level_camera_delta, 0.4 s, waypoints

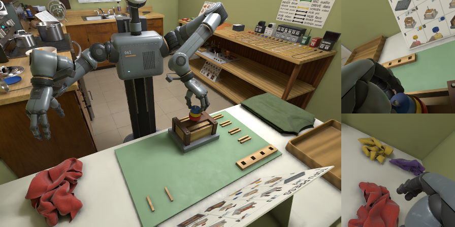R -421 419 490, 0 100 0, -3 0 -100, 96, tips 16 -12 122, 29 106 123, 6 107 124, -13 40 66. L 117 482 683, 1 100 -1, -85 1 52, 38, tips 17 -19 124, 26 -74 125, 6 -74 124, -14 -42 56. Camera 672, 0 60 80, 100 0 0

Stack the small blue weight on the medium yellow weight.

R500500500t500501500i500500500m500499500r500500500 L500499500500500500538t500521500i502479500m500478500r500502509
